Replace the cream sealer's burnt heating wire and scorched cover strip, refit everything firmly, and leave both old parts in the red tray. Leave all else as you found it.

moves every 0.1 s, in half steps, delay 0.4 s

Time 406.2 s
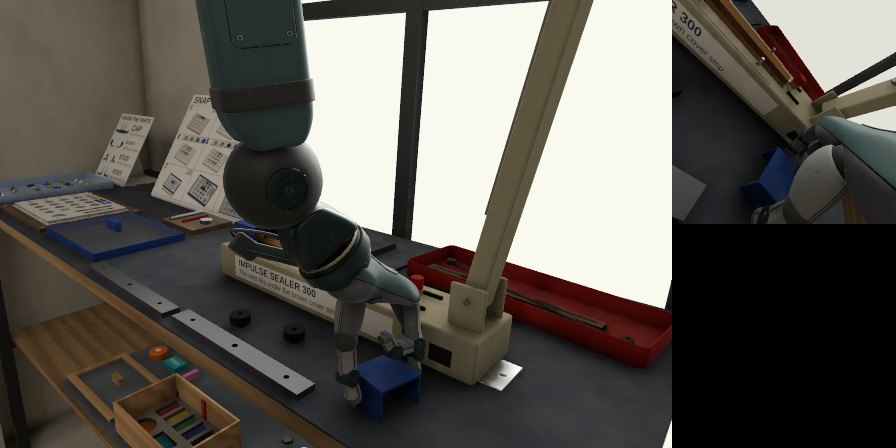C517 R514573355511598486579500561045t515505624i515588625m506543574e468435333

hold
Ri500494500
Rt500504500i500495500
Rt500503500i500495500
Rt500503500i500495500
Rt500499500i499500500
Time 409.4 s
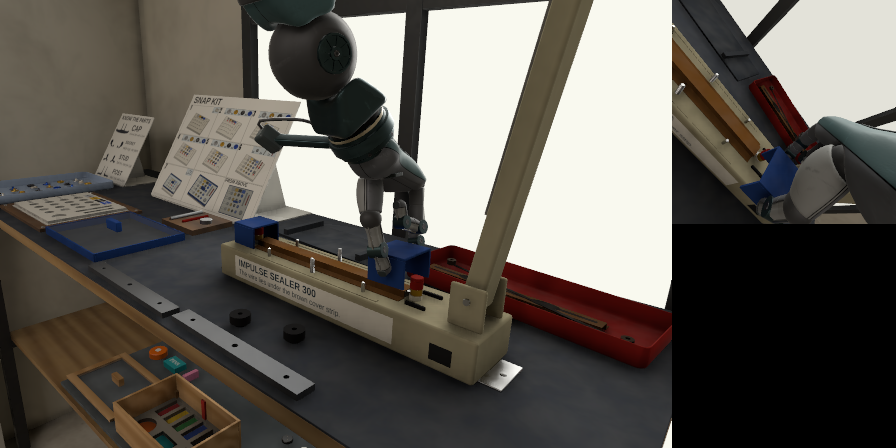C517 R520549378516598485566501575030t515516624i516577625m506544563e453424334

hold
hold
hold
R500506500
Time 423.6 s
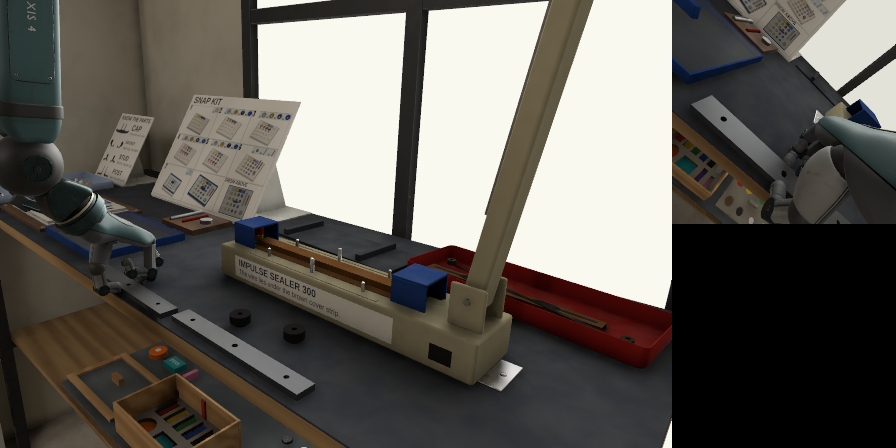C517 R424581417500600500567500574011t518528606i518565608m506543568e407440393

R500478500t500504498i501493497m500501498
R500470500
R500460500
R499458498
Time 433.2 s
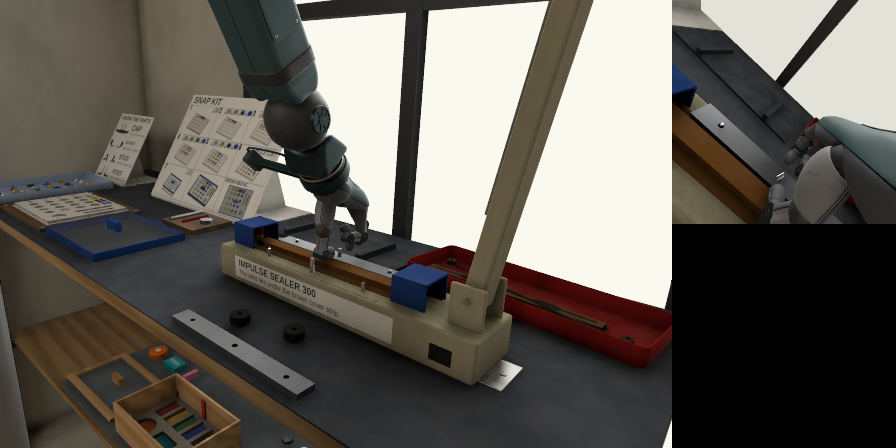C517 R503564417498600502564499577018t517524606i517570608m506543573e457441350

R499468498
R500480500
hold
hold
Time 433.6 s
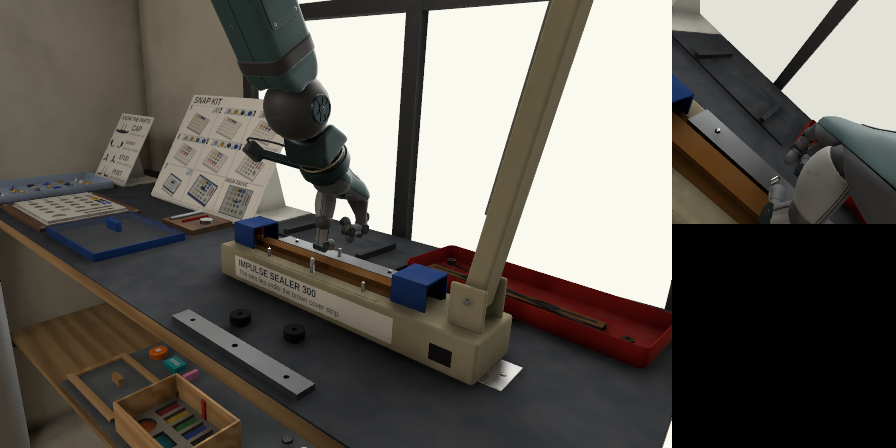C517 R503560417498600502564499577018t517524606i517570607m506543574e456439348

hold
R499482498t500497500i500503500
R497464495
R481458474
R463466450
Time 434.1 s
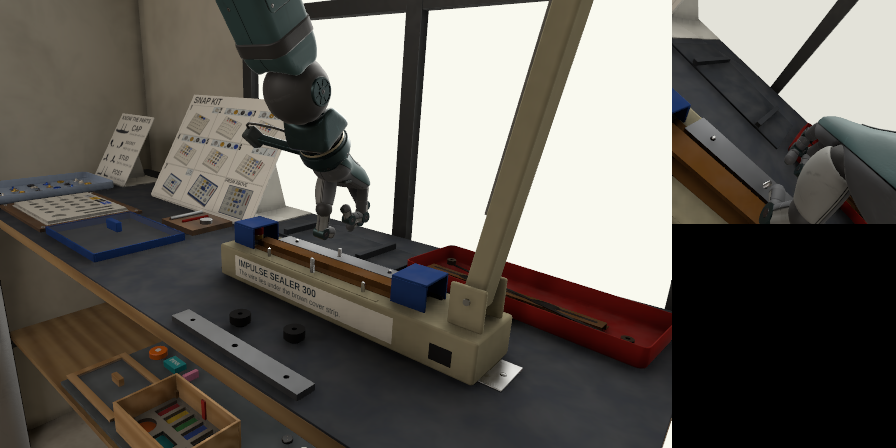C517 R503557417498600502564499577018t517524606i517570607m506543574e454436346

R447482429
R439496420498498501500
R438504419
R438504419497498499500
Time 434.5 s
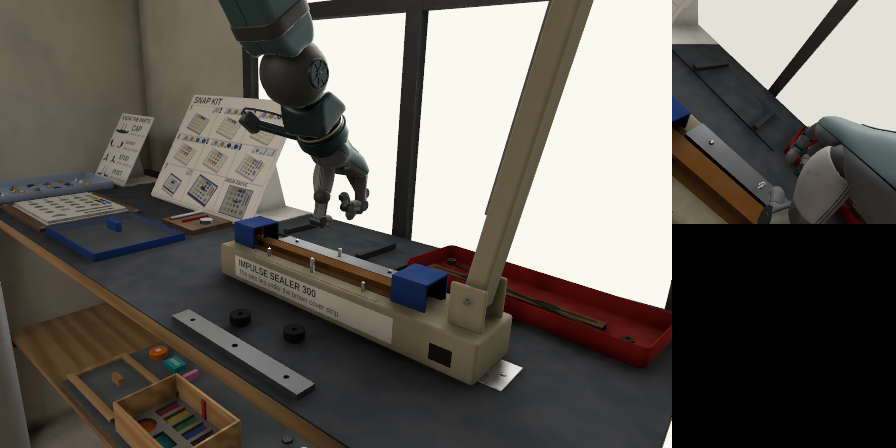C517 R501551414498600502564499577022t517521606i517572608m506543574e452432343

R437504417
R437506417
R441522424498498501500
R449542435
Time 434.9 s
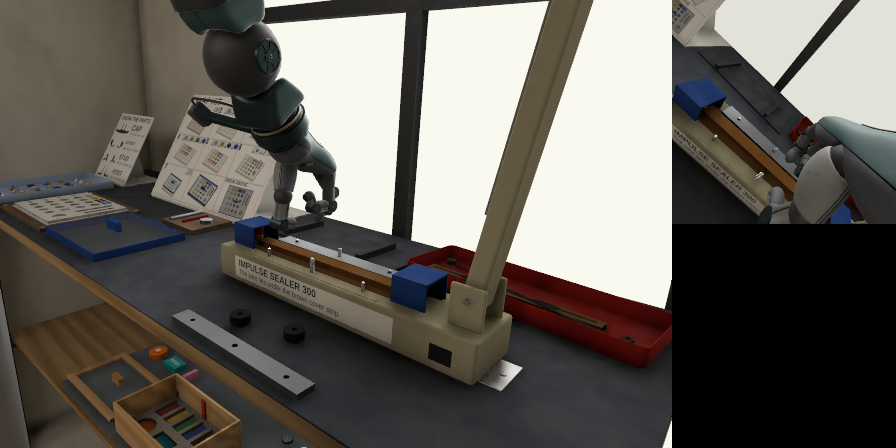C517 R489549398498600502563499577022t517521606i517573608m506543574e445423334

R467566460
R486580483
R497570495
R500548500
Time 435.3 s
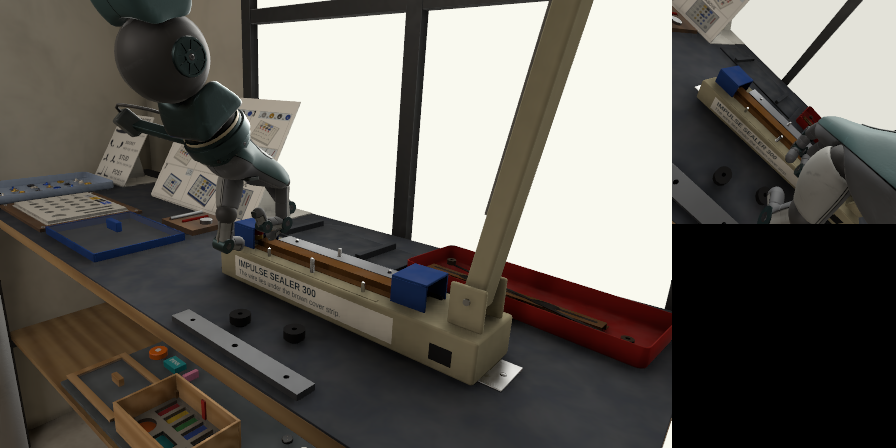C517 R476551381499600502563499578022t517521606i517573608m506543574e440418327

R500524500
hold
hold
hold
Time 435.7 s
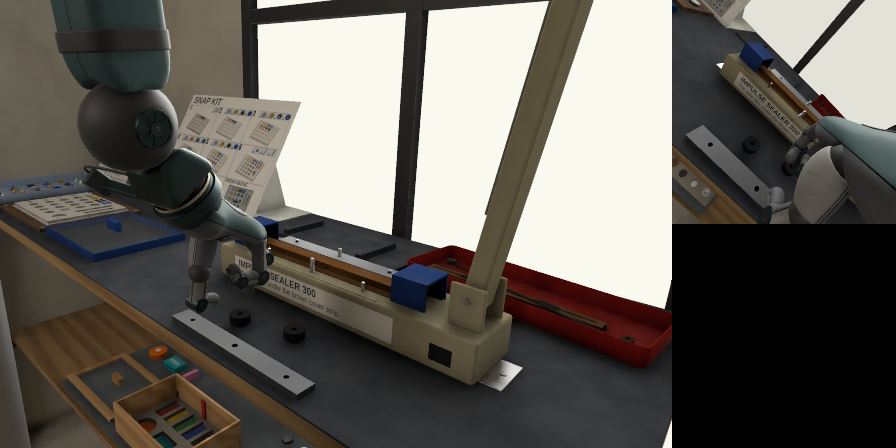C517 R472565376499600501562500578022t517521606i517573608m506543574e448426337

R500514500500500500500
R500530500
R502542499
R502544499
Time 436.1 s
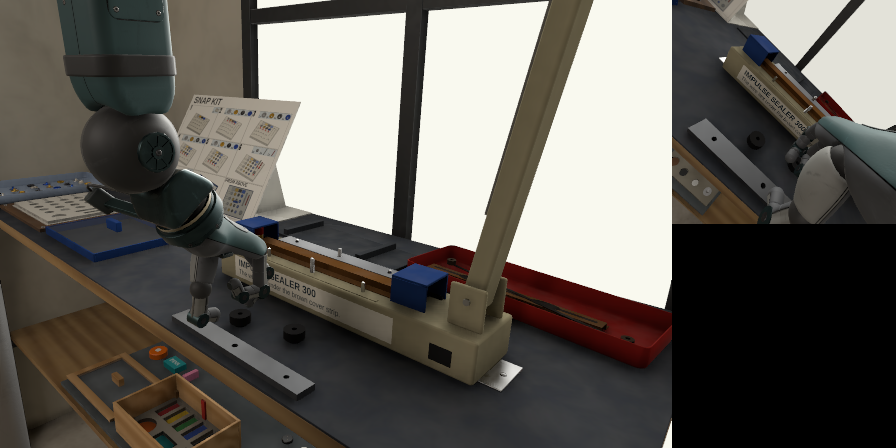C517 R472569376499600501562500578022t517521606i517573608m506543574e450429340

R500534500
R500524500
R500518500
R500514500
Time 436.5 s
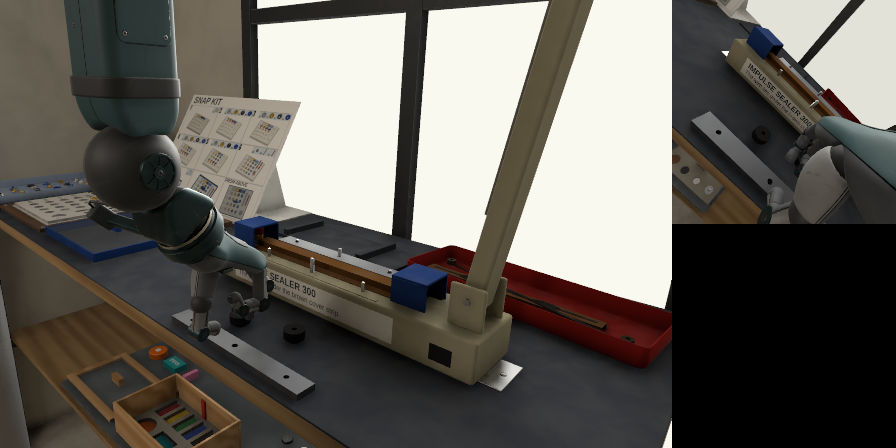C517 R472573376499600501562500578022t517521606i517573608m506543574e453433344

hold
R500502500
hold
hold
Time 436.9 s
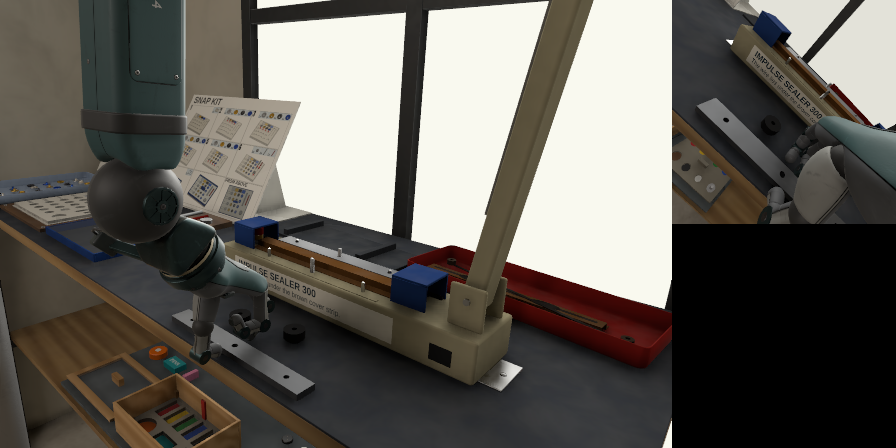C517 R472580376499600501562500578022t517521606i517573608m506543574e456439349

Rt500505500i500495500
hold
Ri500495500
Ri500495500
Rt500502500i500495500
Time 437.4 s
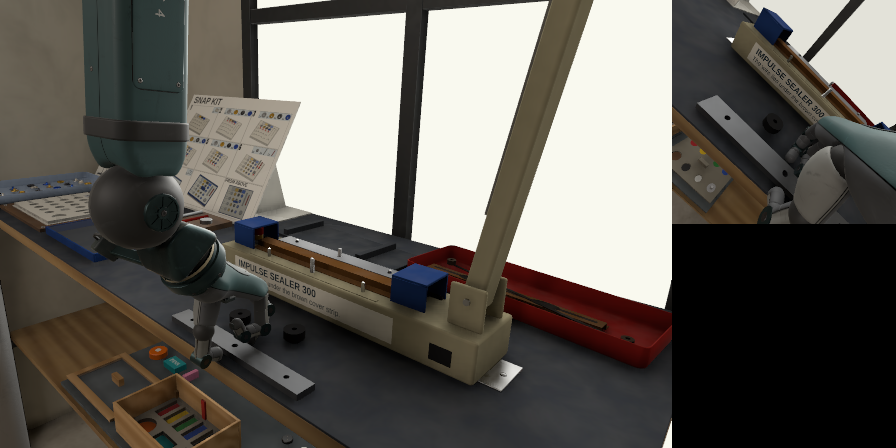C517 R472581376499600501562500578022t517521606i517573608m506543574e457440349

Rt500498500i500499500
Rt500499499i500499499
Rt500502499i501497498m500500497
Rt500504499i501496498
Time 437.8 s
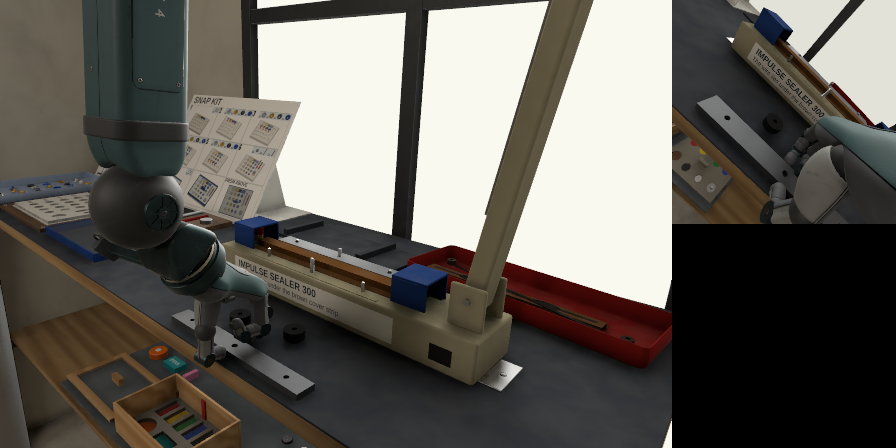C517 R472581376499600501562500578014t517526606i517566608m506543574e457440349

Rm500500497
Rt501505499i501494499m500500497
Rm500500497
Ri501494498m500500497
Rm500500497
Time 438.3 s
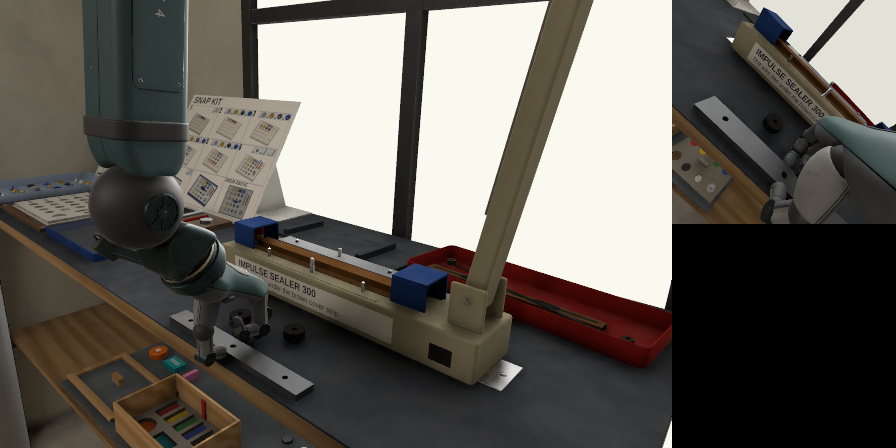C517 R472581376499600501562500578012t517527606i518564607m506543571e457440349

Rm500500497
R500498500m500500497
R500492500
R500484500m500501498
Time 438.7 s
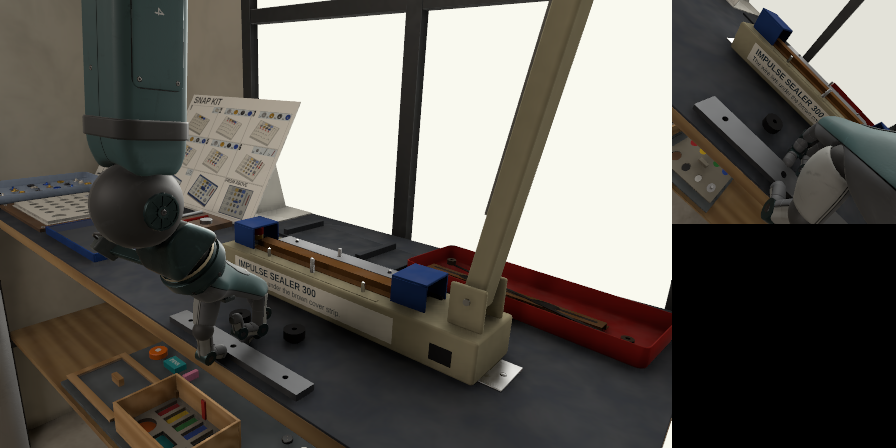C517 R472581376499600501562500578011t517527607i518564608m506543568e457440349

R500480500
R502474499
R500464500
R500458500
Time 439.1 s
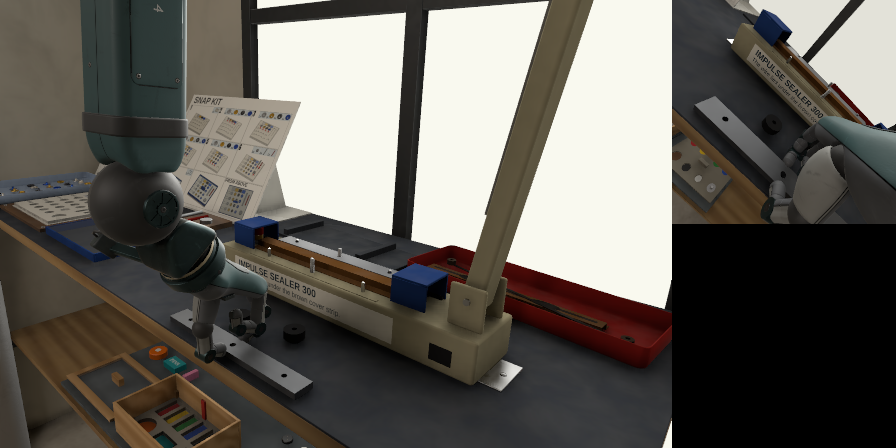C517 R472580376499600501562500578011t518528607i518564608m506544565e456439349

R500458500
R500470500
R500486500
hold
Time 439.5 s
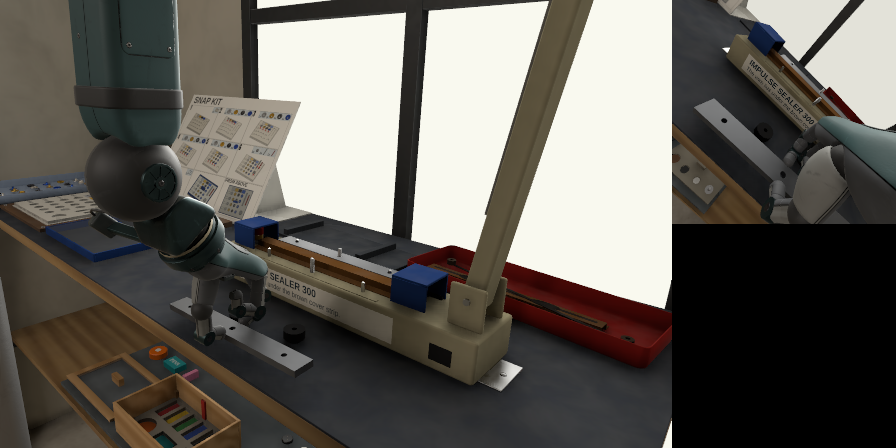C517 R472573376499600501562500578012t518528607i518564608m506544564e453434345

hold
R500490500
R500482500
R500478500
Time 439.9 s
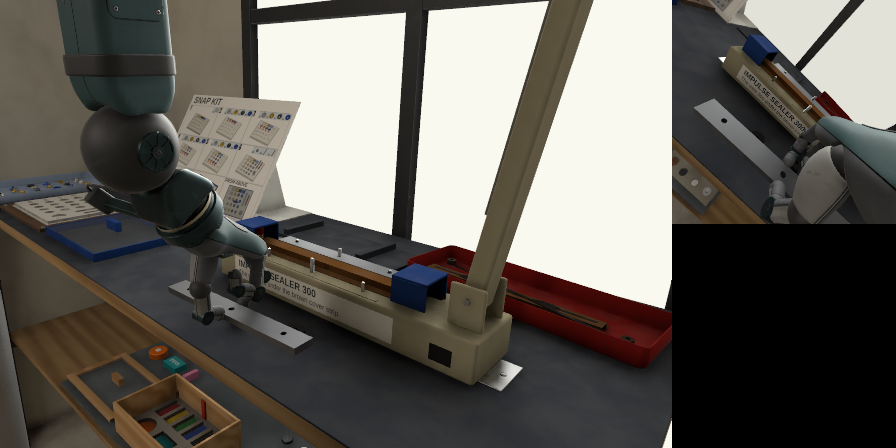C517 R472568376499600501562500578012t518528607i518564608m506544564e450429340

R500478500
R500478500
R500478500
R501476502t499505497m500501499
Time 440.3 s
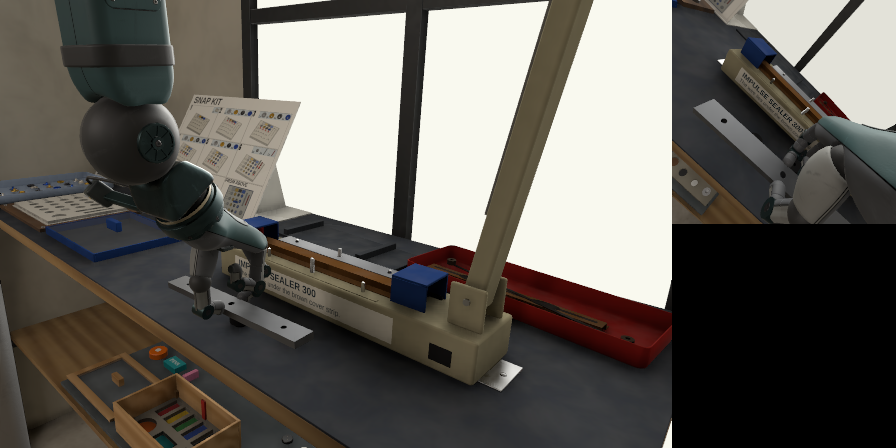C517 R472566376499600501562500578012t518528607i518564608m506544564e449427339

R502474506
R501472521500498500500
R502476537500496500500
R506484553500492500500
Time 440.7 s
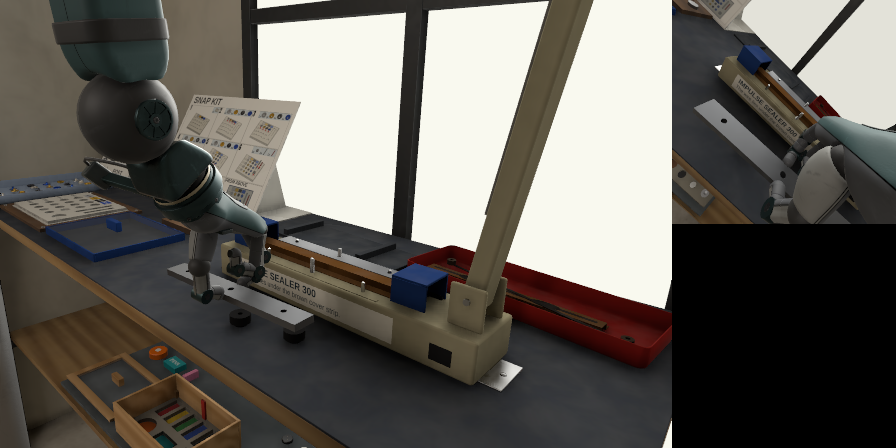C517 R472562376499600501562500578012t518528607i518564608m506544564e446424335

R506494565500492500500
R503500557500492500500
R501500542
R502498522
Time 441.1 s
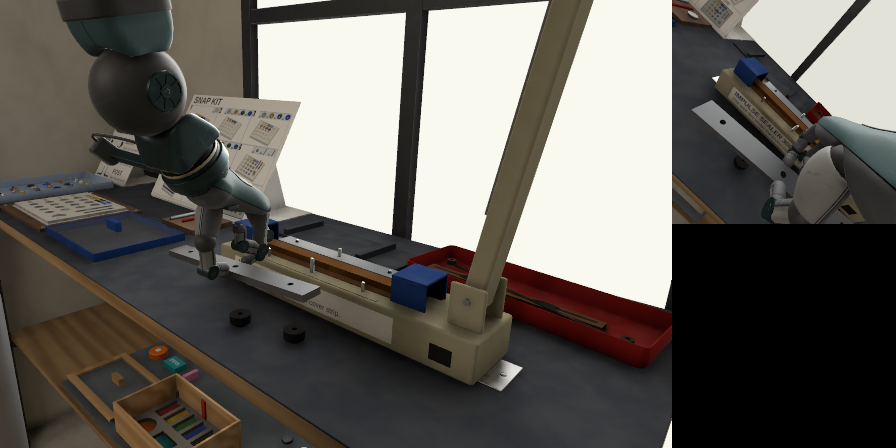C517 R473557381499600501561500580012t517528607i518565608m506545563e442421332

R500498507
hold
hold
R498498501500500500500 B499500500
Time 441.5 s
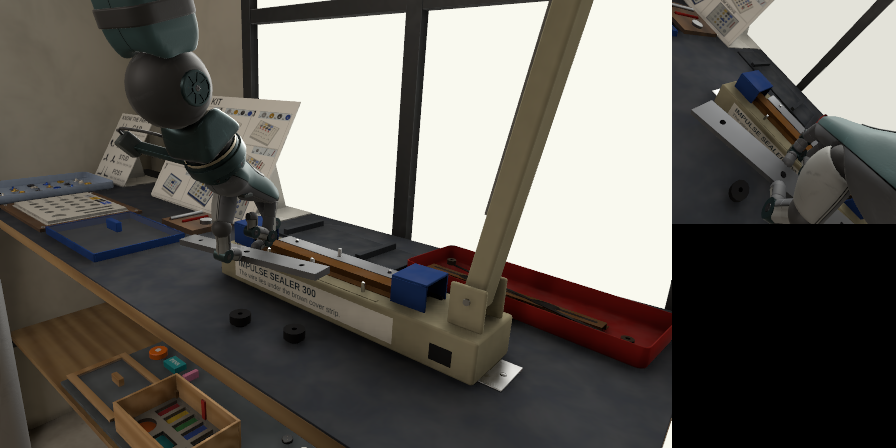C517 R474556391498600501557500582012t517528607i518565608m506545563e442423336

B491500500
B480500500
B473500500
B477500500
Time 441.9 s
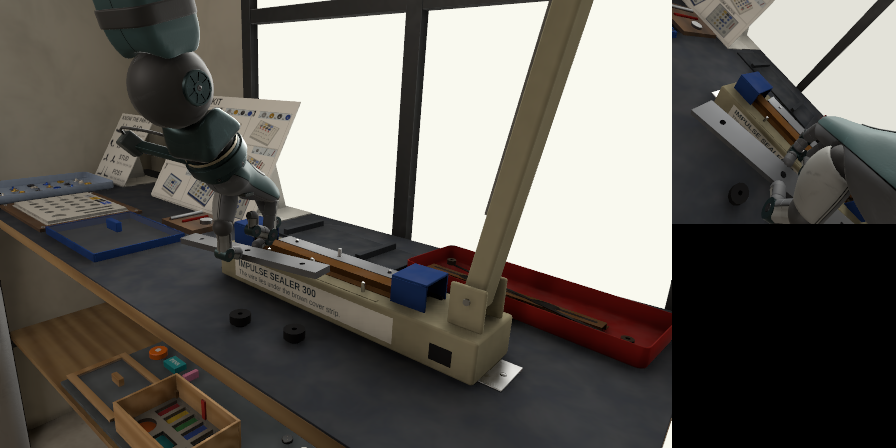C517 R474556392498600501557500582012t517528607i518565608m506545563e442423336

R498500501 B488500500
hold
hold
hold
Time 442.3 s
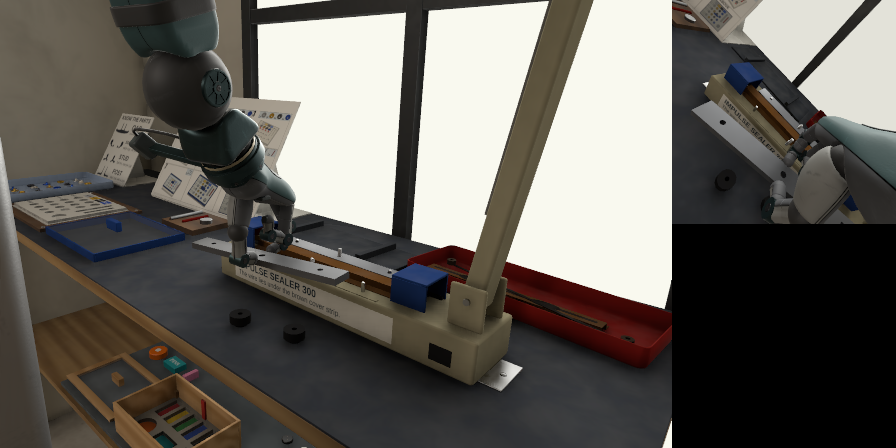C517 R480556386498600501557500582012t517528607i518565608m506545563e447423331

hold
hold
hold
hold
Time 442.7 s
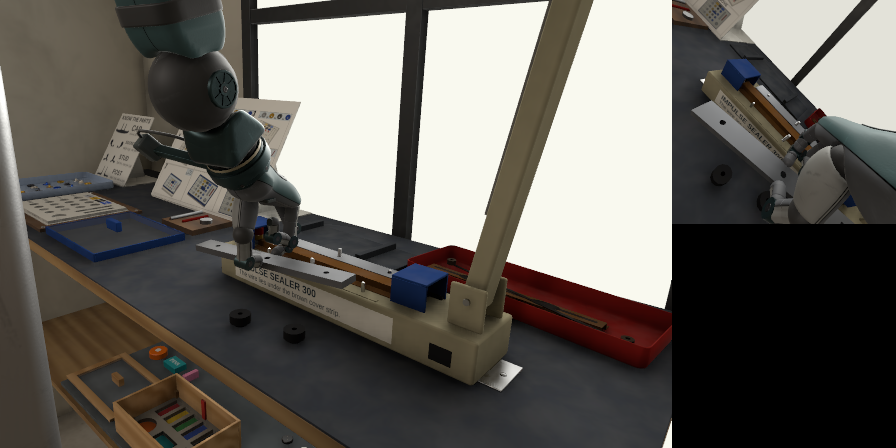C517 R481556386498600501557500582012t517528607i518565608m506545563e449423329

R511498517501502502500
R521498536
R532500553501504502500
R538500563502506503500
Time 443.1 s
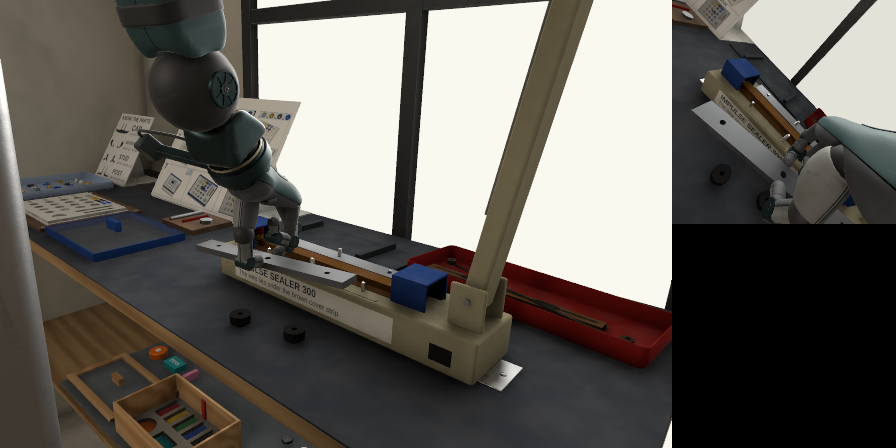C517 R481556385498600501557500582012t517528607i518565608m506545563e449423329

R542500568502506503500
R539502565504504502500
R527514542503504501500
R513524520
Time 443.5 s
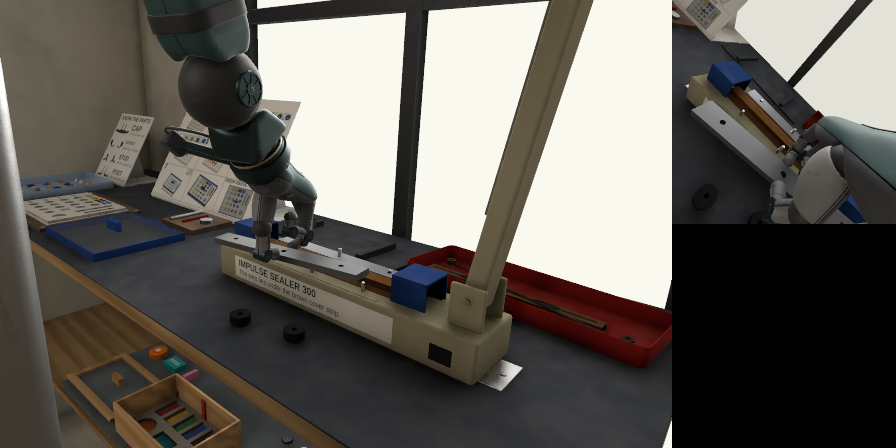C517 R486556394497600502559500581012t517528607i518565608m506545563e451425332

R504520507
hold
hold
hold
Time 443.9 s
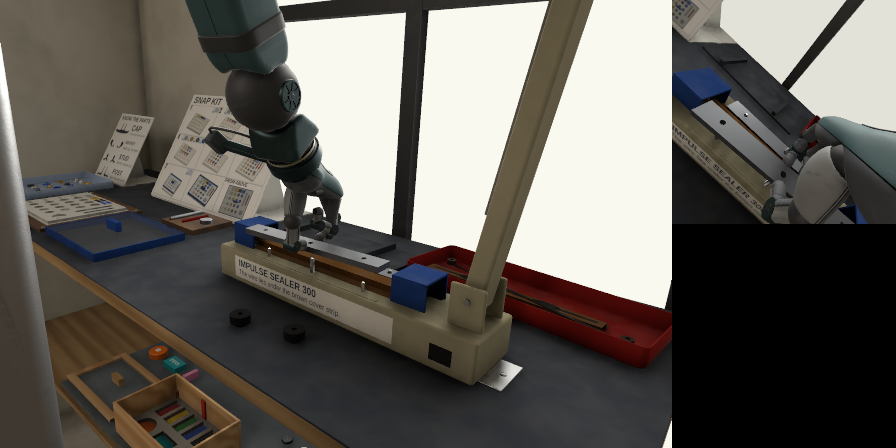C517 R493558405495600503561500579012t517528607i518565608m506545563e455431338

hold
R501502497501502502500
R501504497501504502500
R501506497501504502500
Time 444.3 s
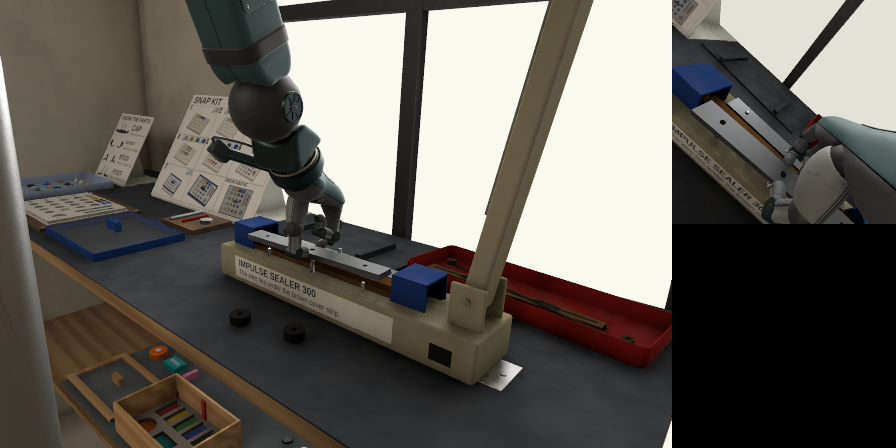C517 R493560406495600504561500579012t517528607i518565608m506545563e456433340

R500508500
R500510500
R500508500
R499508498
R499508498
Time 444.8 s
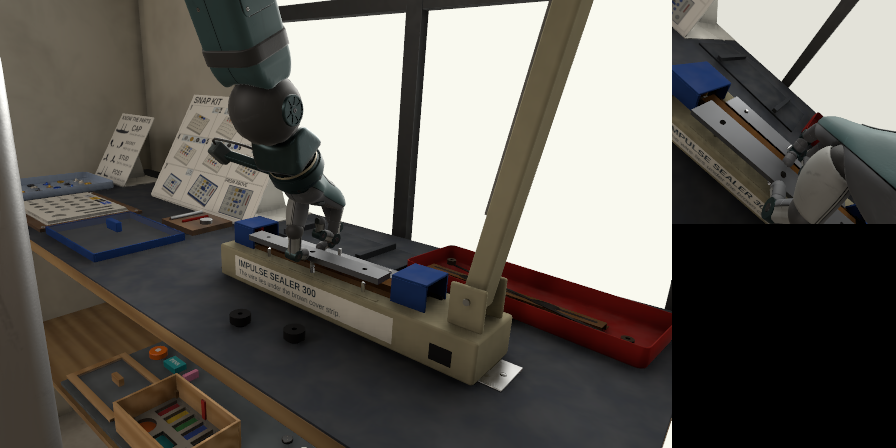C517 R493561405494600505563500578012t517528607i518565608m506545563e457433340

hold
hold
hold
hold
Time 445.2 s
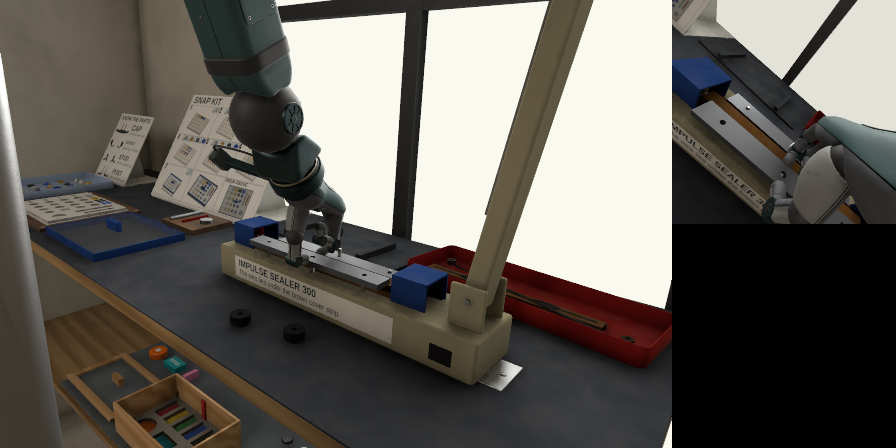C517 R493563405494600505563500578012t517528607i518565608m506545563e457435341

hold
R500500500t500502499i500497499
Rt501500500i500499500
Rt500498500i500502500
Rt499495500i500504500
Rt499496500i500505500m500500501
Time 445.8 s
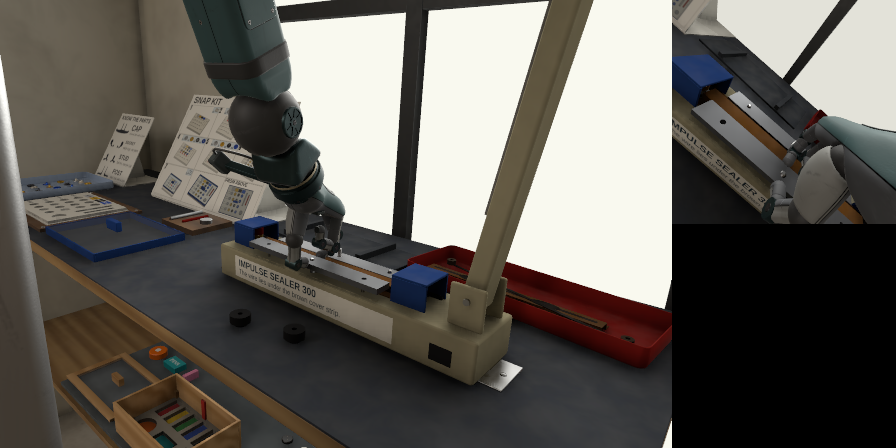C517 R493564405494600505563500578012t517528607i518565608m506545563e458435342

R500500500i499503500m500499505
Rm500498507
Rt500501500m500498508
Rm500500506
